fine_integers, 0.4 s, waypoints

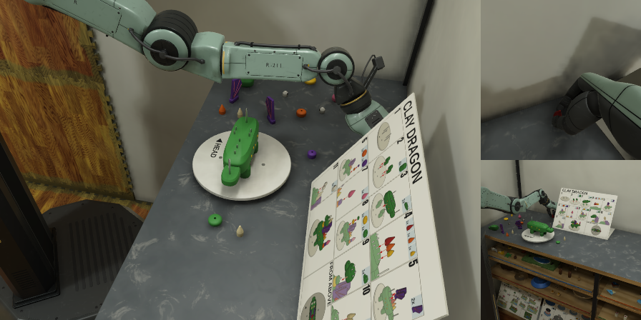R 810 -431 25, 34 6 -94, 17 -99 0, 4, tips 20 38 148, 22 69 150, 8 52 87, -13 48 77. Base. Camera 251 -992 715, 24 68 -69, 94 -34 -1
81003,-43146,2524,-30479,-2622,-5418,365,1963,3805,14842,2151,6916,15000,808,5244,8722,-1349,4836,7748,0,0,0

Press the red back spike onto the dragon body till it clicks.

79650,-39691,5357,-30261,-3670,-5404,0,2046,5022,14487,2344,5723,14625,811,5251,8097,-1348,4835,7312,2,1,3
